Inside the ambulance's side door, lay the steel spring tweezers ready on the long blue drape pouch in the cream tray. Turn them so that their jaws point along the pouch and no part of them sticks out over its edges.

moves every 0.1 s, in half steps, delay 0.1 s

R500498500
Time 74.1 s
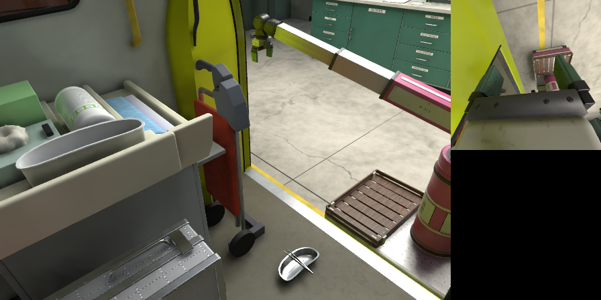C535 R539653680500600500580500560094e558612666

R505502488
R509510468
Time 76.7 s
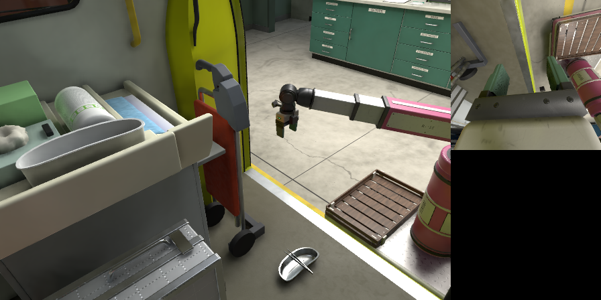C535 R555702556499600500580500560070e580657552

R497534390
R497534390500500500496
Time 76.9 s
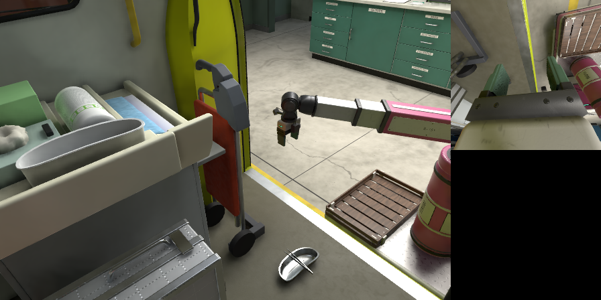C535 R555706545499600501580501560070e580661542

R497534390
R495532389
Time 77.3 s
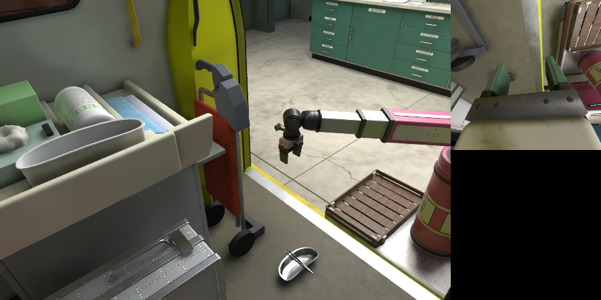C535 R554713522499600501580500560066e579667522

R497534390
R495534391
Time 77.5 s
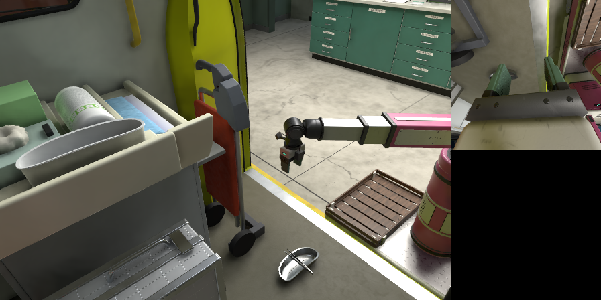C535 R553717511499600501580501560062e579670512

R495536391
R495534391
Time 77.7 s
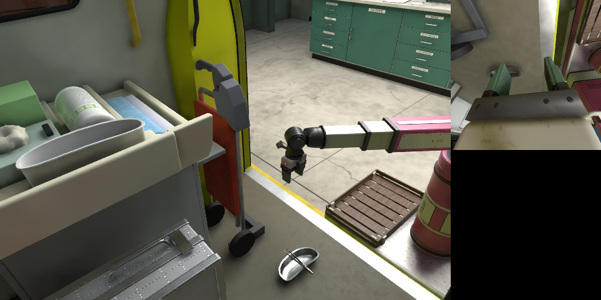C535 R553721500499600501580500560062e578674503

R497536390
R498536392498498501497
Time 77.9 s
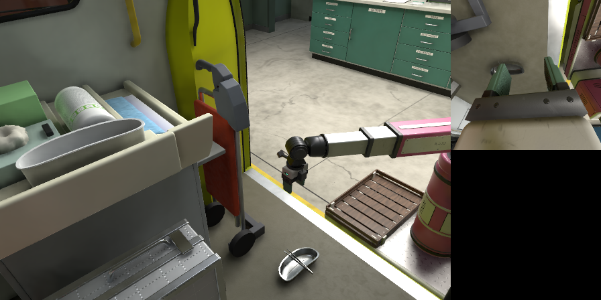C535 R552725489499600501580500560062e578677493

R496536393498498501497
R496538393498500499500
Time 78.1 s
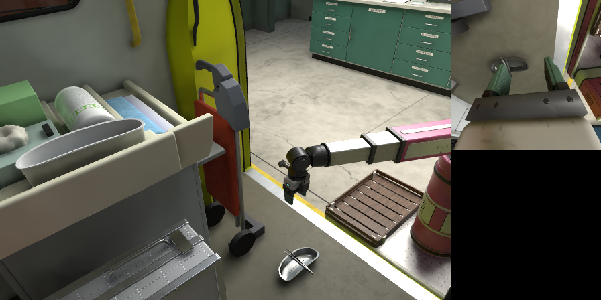C535 R552729478499600500580501560059e577681483

R495540391
R496540393
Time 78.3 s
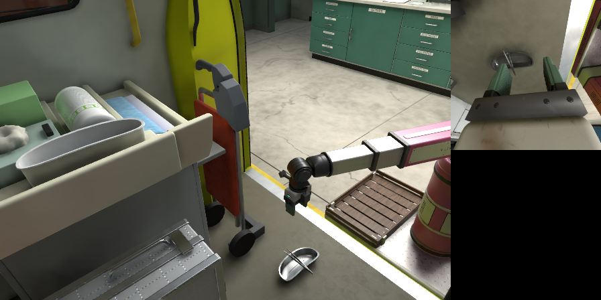C535 R551733466499600500580500560059e576684474

R496542395
R499546396
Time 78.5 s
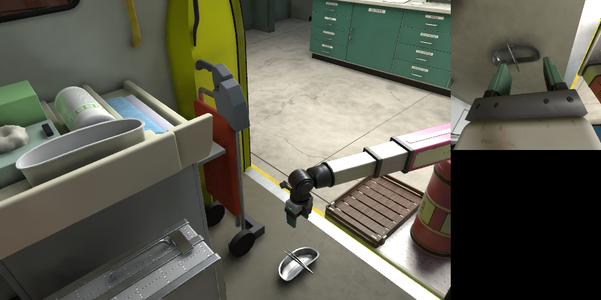C535 R551738456499600500580500560059e575688464

R497546405
R497546420
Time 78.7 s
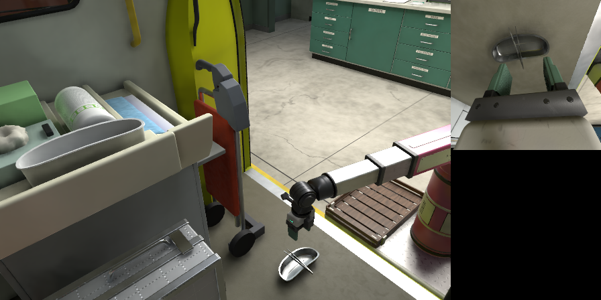C535 R551743445499600500580501560059e574693455

R497542440499500498500
R499538461
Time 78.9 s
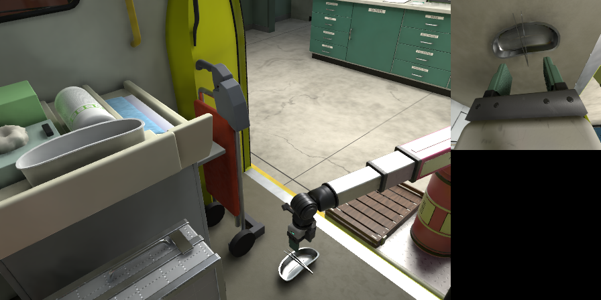C535 R550748439500600500580500560059e573697449

R500526479
hold
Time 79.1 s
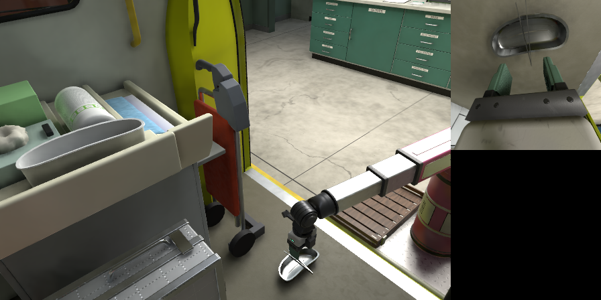C535 R550751436500600500580500560059e573700447

R501498502
hold
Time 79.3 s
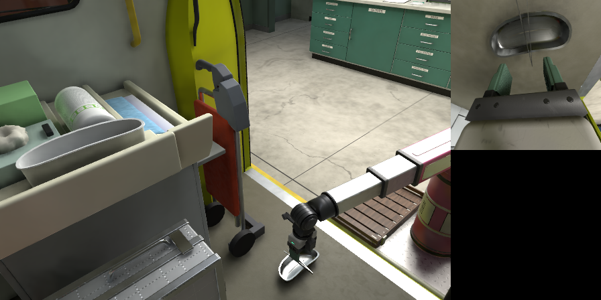C535 R550752436500600500580500560059e573700446

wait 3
R501494502
R501494504
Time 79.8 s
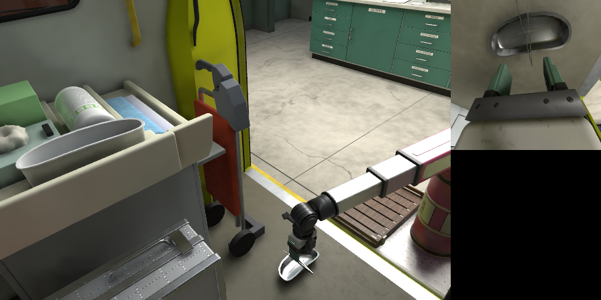C535 R550751436500600500580500560059e573700447

R501494504
hold
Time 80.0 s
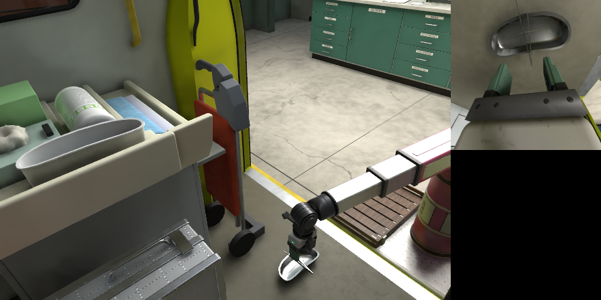C535 R550751436500600500580500560059e573700447

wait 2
R502516501
R505538503
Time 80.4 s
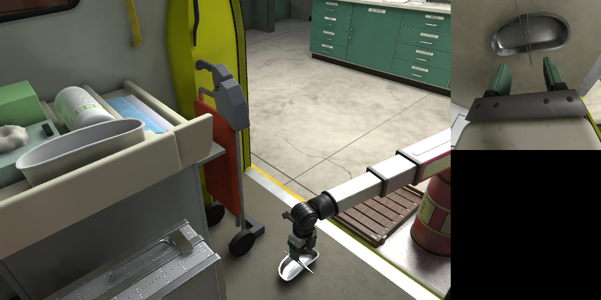C535 R550751436500600500580500560059e573701447

R507558504
R508566506
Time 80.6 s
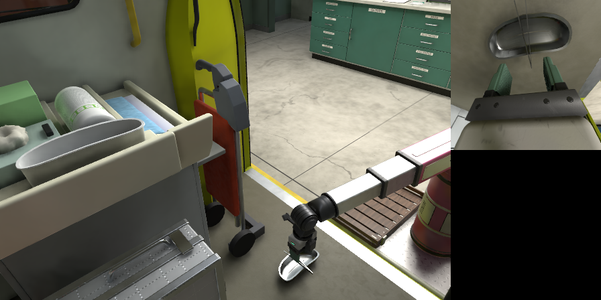C535 R551756436500600500580500560059e574706447

R506562505
R503550503
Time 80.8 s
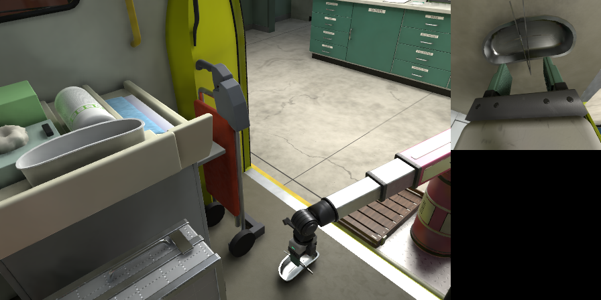C535 R552764437500600500580500560059e574712447

R501534502
R501522502
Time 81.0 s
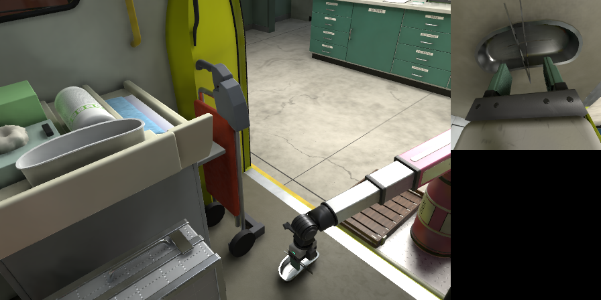C535 R552768437500600500580500560059e574716448

hold
hold
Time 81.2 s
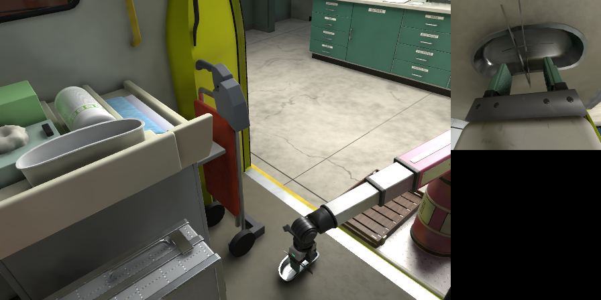C535 R552771437500600500580500560059e574717448

hold
hold
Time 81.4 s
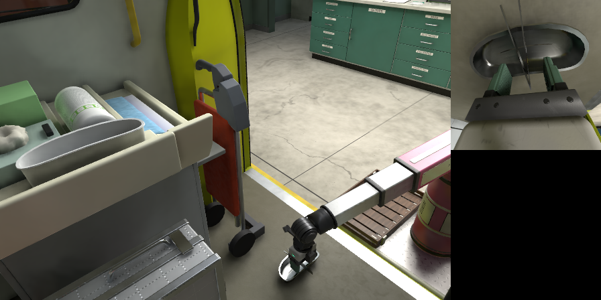C535 R552771437500600500580500560059e574717448

R501498502500502500460
R501498502500502500460
R501496502500500500460
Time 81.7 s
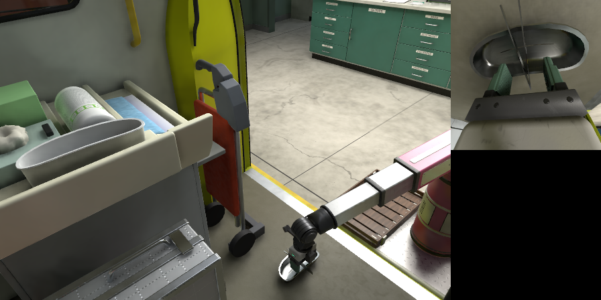C535 R552771437500600500580500559035e574717448

R501496502500500500480
hold
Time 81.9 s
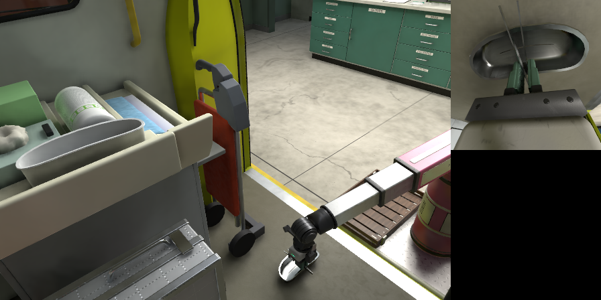C535 R552771437500600500580500560010e574717448

hold
R500494500
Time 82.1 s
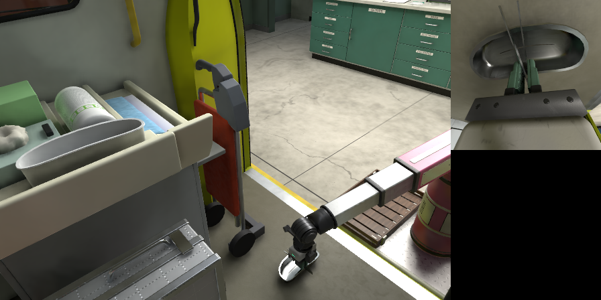C535 R552771437500600500581500559010e574717448

R500478500
R498458499
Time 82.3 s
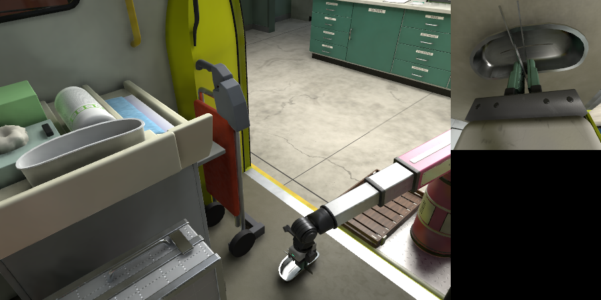C535 R552770437500600500581500559010e574716447

R494438495
R490422493
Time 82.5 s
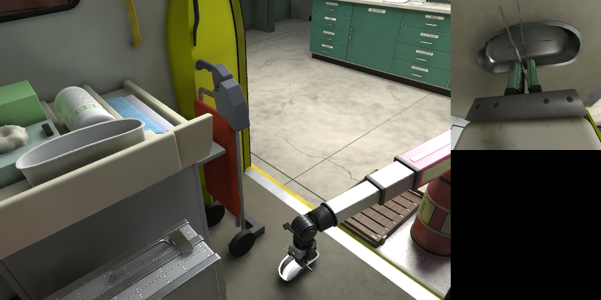C535 R551764437500600500581500559010e574711447

R484404488
R479392485
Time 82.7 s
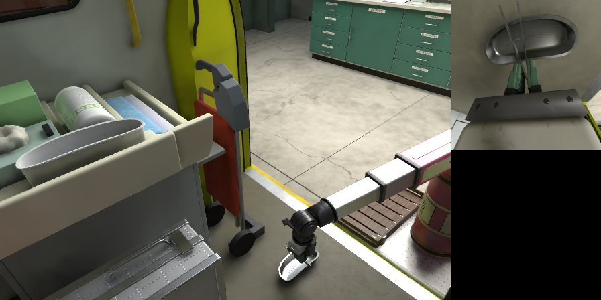C535 R550755435500600500581500559010e572703446

R475386485499500502500
R472384483
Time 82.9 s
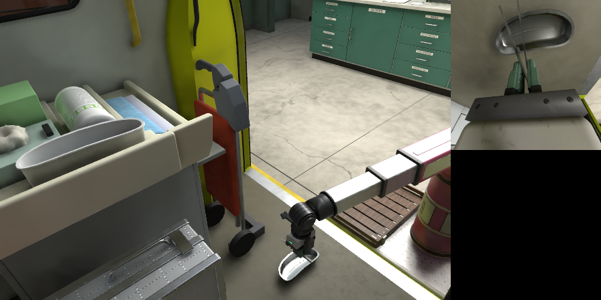C535 R547744434500600500581500559010e570693445

R470384484497500503500
R470386484497500503500
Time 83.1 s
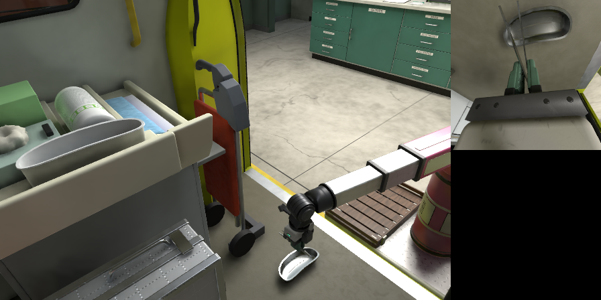C535 R545735432499600499581501559010e569688444

R471386488497500505500
R471386488497500505500
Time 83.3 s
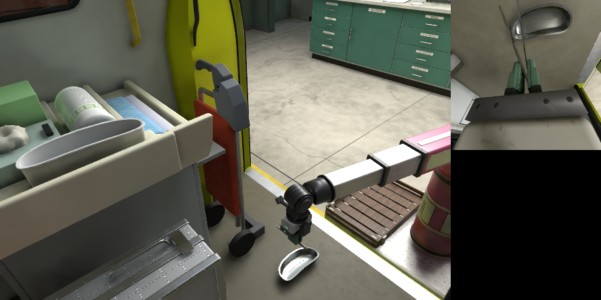C535 R541721430497600498581503559010e565673442

R469384488
R470384490497500503500
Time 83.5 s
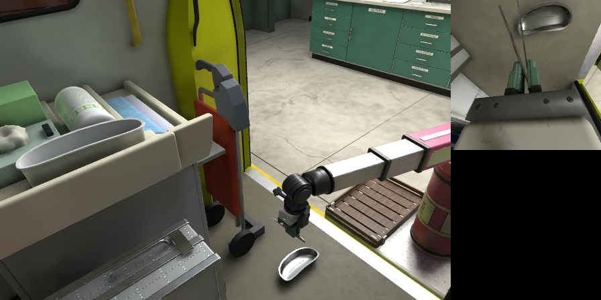C535 R538710429496600497580505559010e563663441

R469384493497500505500
R470384496495500506500
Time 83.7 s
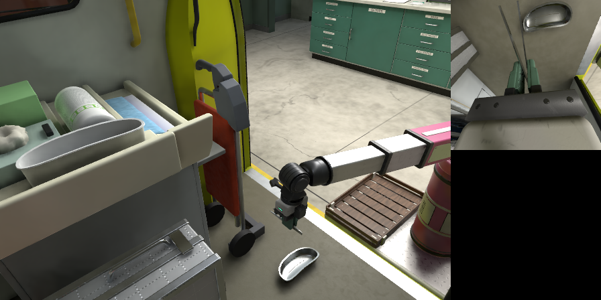C535 R535698428495600496580507559010e560653441

R470384498495500506500
R469384501497500505500
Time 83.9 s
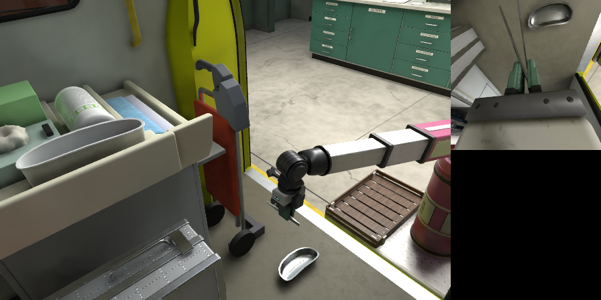C535 R532687428493600495580509559010e558643441

R470386503497500505500
R466386506495500506500
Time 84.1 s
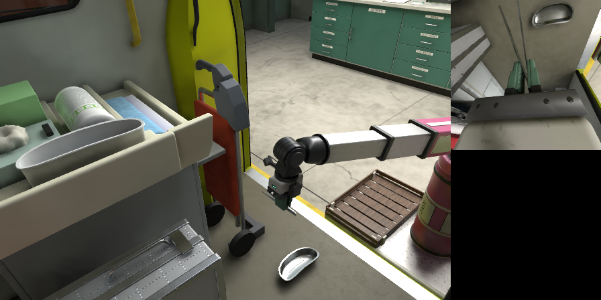C535 R529675428491599494580511559010e555633441

R467386508495500506500
R465384508495500506500
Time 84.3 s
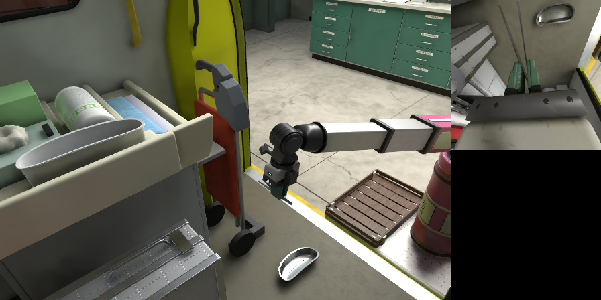C535 R525664428489599492580513559010e553622442

R464386513497500505500
R461388516497500505500
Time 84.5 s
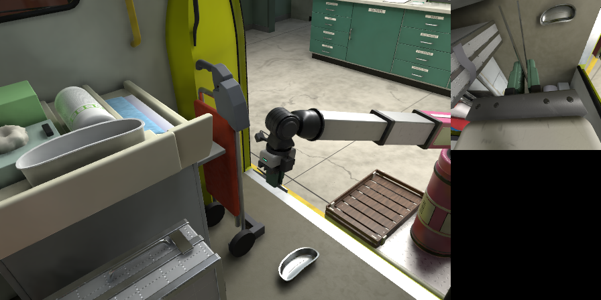C535 R522653429488599491580515558010e550612443

R456390519495500506500
R454392522495500506500
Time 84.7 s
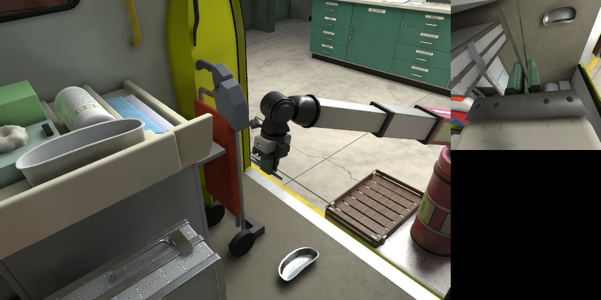C535 R517642431486598490579518558010e546602445

R451394525495500506500
R447396524497500505500
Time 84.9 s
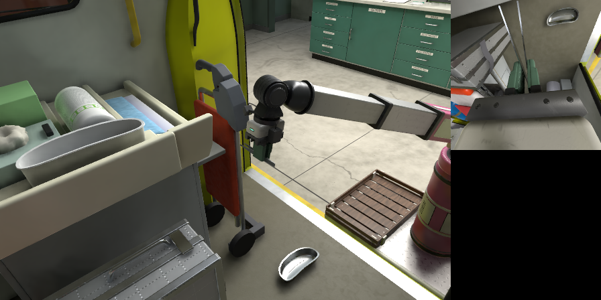C535 R512631433484598488579520558010e542593447

R439402528497500505500
R434404530497500505500
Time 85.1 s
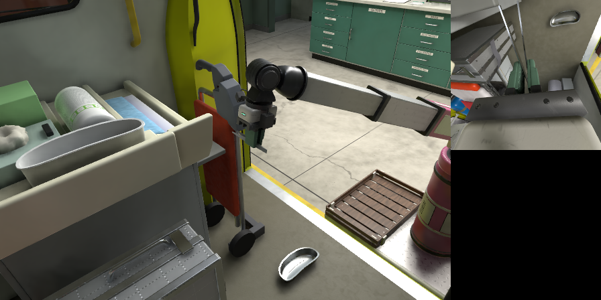C535 R506621435483598487579521558010e536584450

R427410530495500506500
R421416529495500506500
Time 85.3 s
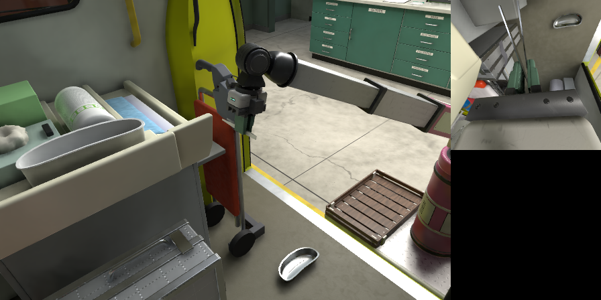C535 R499612438481597486578524558010e530576453

R413422532497500505500
R408430529497500505500
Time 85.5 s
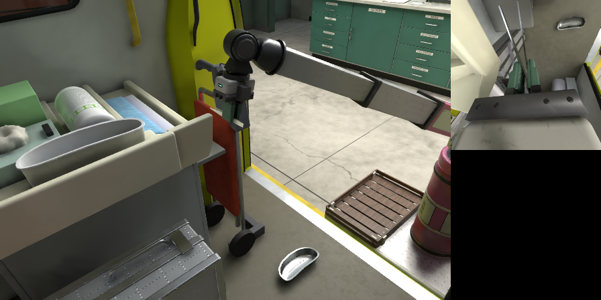C535 R491604441479597485578526557010e522568456

R402440527497500505500
R397450526497500505500
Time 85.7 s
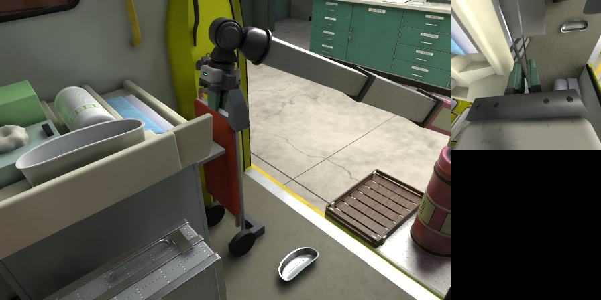C535 R481599444478596484577527557010e513563458

R392460521497500505500
R389468518
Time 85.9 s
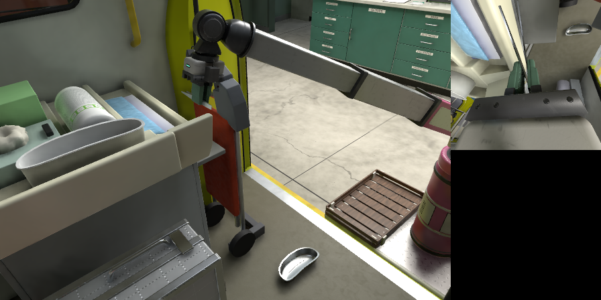C535 R470594446477596483577529557010e503559460

R387478512499500502500
R385488505499500502500
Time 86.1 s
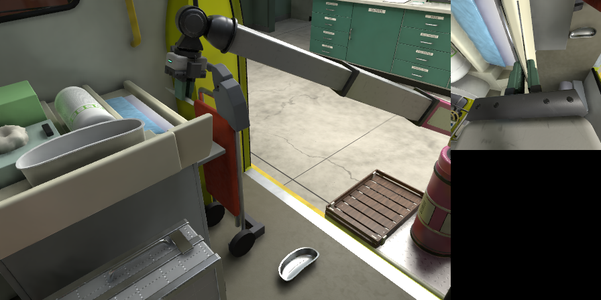C535 R458592447476596483577530557010e492556462

R389502499
R398510494499500502500
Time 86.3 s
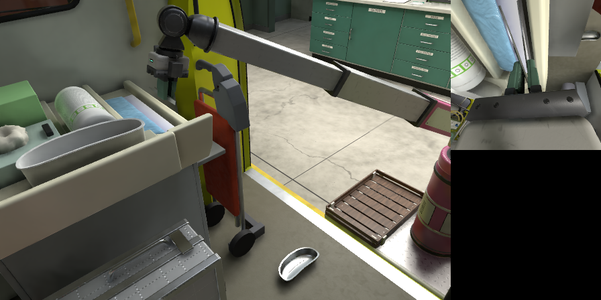C535 R446593447476595482577530557010e481556461

R416516491
R432520489498500501500
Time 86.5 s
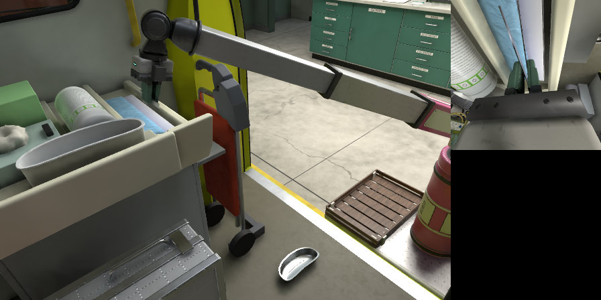C535 R437594446475595482576531557010e472558461

R453522489
R470518490
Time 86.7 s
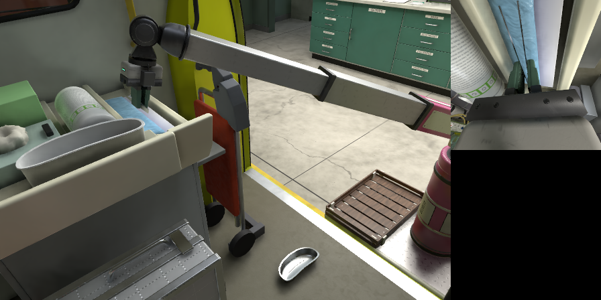C535 R432597444475595482577531556010e466560460

R488508493
hold
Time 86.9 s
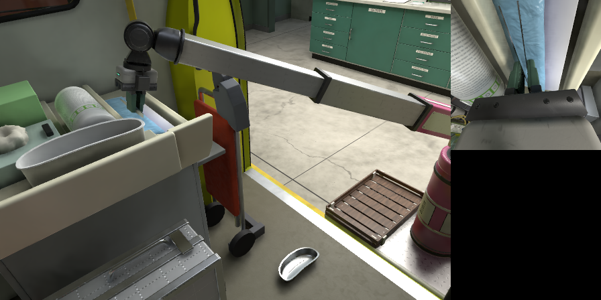C535 R430599443475595482576531556010e465562459

hold
hold
hold
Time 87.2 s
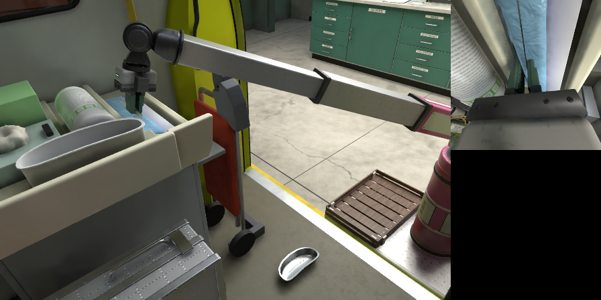C535 R430599443475595482576531556010e465562458

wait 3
R502500501
R502504501
R500508500
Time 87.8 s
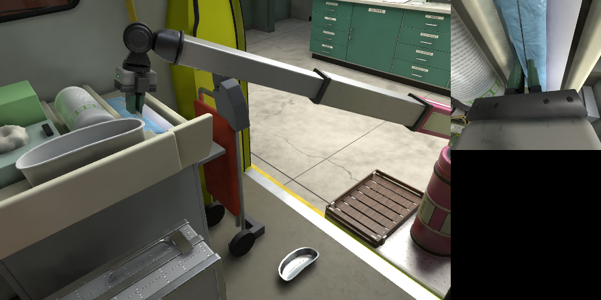C535 R430599443475595482576531556010e465562458

R498508501
R498508501
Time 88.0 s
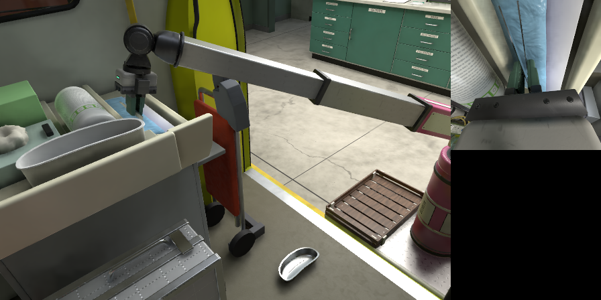C535 R430601443475595482576531556010e464564458

R501508502
R501508502
